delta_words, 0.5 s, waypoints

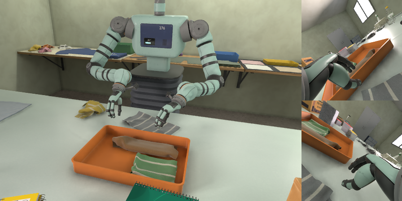R -151 409 841, 10 96 -25, -48 -17 -86, 32, tips 13 17 105, 18 62 106, 3 62 105. L 52 397 732, -39 89 -24, 45 41 80, 31, tips 12 -18 105, 18 -61 105, 3 -62 105. Base. Camera 470, 1 37 93, 100 -3 0

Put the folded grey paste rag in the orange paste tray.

R right 3 up 47 away 2 tipaway 1 ccw 15 tipright 2 open 7t500496500i500503500m500503500 L right 21 up 34 away 17 tipaway 8 ccw 7 tipright 3 open 9t500505500i500496500m500496500 B500500500
